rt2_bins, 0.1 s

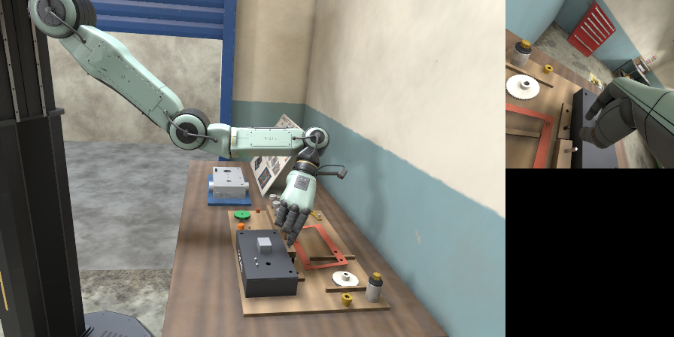R 692 10 897, -18 -6 -98, -2 -100 7, 7, tips 19 37 149, 21 75 150, 8 52 89, -13 48 80. Base. Camera 748 -782 1343, -20 92 -32, 97 23 7

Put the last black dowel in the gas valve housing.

0 128 128 127 128 128 128 240 128 128 128 128 128 128 128 128 128 128 128 128 128 128 128
